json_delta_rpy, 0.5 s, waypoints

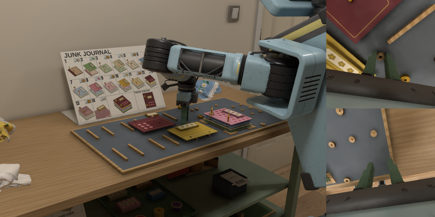R 377 -180 60, 0 0 -100, -1 -100 0, 31. L 516 183 26, 0 1 -100, 60 -80 -1, 19. Base. Camera -486 1040 514, 76 -57 -32, -59 -81 3

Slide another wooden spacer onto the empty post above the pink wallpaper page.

{"left": {"position": {"x": -7.3, "y": -4.1, "z": 21.6}, "rotation": {"roll": -0.1, "pitch": 0.0, "yaw": 0.0}, "grip": 0.00}}
